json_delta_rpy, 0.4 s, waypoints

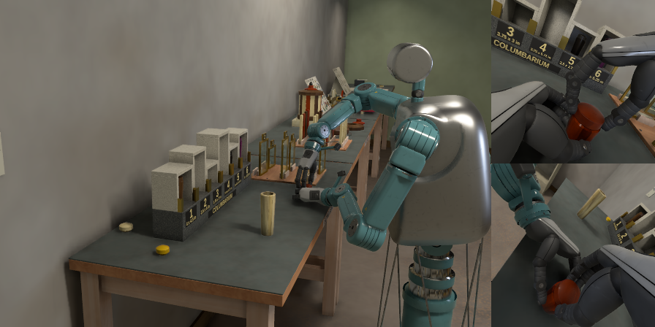R 468 -153 47, 1 -1 -100, 30 95 -1, 35, tips 14 21 124, 21 71 125, 4 71 125. L 467 -148 12, 32 -87 -37, -94 -34 -2, 35, tips 15 -22 124, 22 -73 125, 4 -71 125. Base. Camera 89 1712 612, 31 -92 -25, -95 -32 1

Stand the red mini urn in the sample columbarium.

{"right": {"position": {"x": -1.1, "y": 0.8, "z": -0.8}, "rotation": {"roll": 0.2, "pitch": 0.8, "yaw": -27.6}, "grip": 0.21, "thumb": {"thumb_x": 4.4, "thumb_y": 34.9, "thumb_z": -12.0}, "index": {"index_x": -1.2, "index_y": -24.2, "index_z": -8.0}, "middle": {"middle_x": 1.1, "middle_y": -11.7, "middle_z": -4.0}}, "left": {"position": {"x": -0.4, "y": 0.3, "z": 0.7}, "rotation": {"roll": 0.0, "pitch": -0.1, "yaw": 0.1}, "grip": 0.22, "thumb": {"thumb_x": 3.1, "thumb_y": -32.2, "thumb_z": -10.8}, "index": {"index_x": -1.2, "index_y": 24.0, "index_z": -7.1}, "middle": {"middle_x": 0.5, "middle_y": 12.8, "middle_z": -4.2}}, "base": {"forward": 0.0, "left": -0.1, "turn_left": 0.0}}
